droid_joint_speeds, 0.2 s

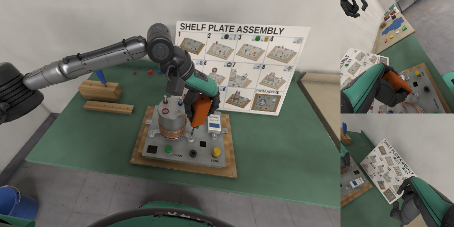R joints 49 68 -5 114 83 -99 11, 427 -331 412, 0 0 -100, 94 34 0, 10, tips 18 29 107, 17 65 108, 6 44 74, -10 40 66, -22 39 59. L joints 75 37 -72 116 82 -66 0, 379 -32 230, -3 0 -100, -24 97 1, 36, tips 20 -20 124, 21 -72 126, 4 -70 125, -12 -63 120, -28 -88 110. Torso joints 308. Base. Head 8 48. Camera 104 11 558, 61 9 -78, 14 -99 -1

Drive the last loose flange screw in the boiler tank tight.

[-0.01, 0.00, 0.01, 0.00, 0.00, 0.00, -0.01, 0.89, 0.000, 0.000, 0.000, 0.000, 0.000, 0.000, 0.000, 0.000, 0.000, 0.000, 0.000, 0.000, 0.000, 0.000, 0.000, 0.00, -0.01, 0.00, 0.00, -0.01, 0.00, 0.01, 0.78, -0.013, 0.000, -0.001, -0.001, 0.007, -0.002, 0.000, 0.000, 0.000, 0.000, 0.000, 0.000, 0.000, 0.000, 0.000, 0.000, 0.000, 0.000, 0.00, 0.00, 0.00]
